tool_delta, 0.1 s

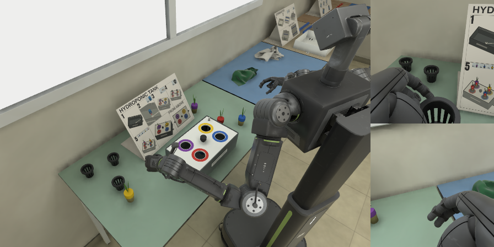R 447 744 1093, -73 65 -23, -31 0 95, 54, tips 12 6 105, 20 72 105, 5 72 105, -8 34 56, -18 33 50. L -121 790 628, 7 77 64, 99 0 -11, 35, tips 12 -7 105, 13 -71 106, 5 -38 53, -8 -35 47, -18 -35 43. Base. Camera 947, 0 68 73, 100 0 0

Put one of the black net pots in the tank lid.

R500500500t500500500i500500500m500500500l500500500 L557535503490500512485t500487499i501514499m500500500r500501501l500500500 B500500500
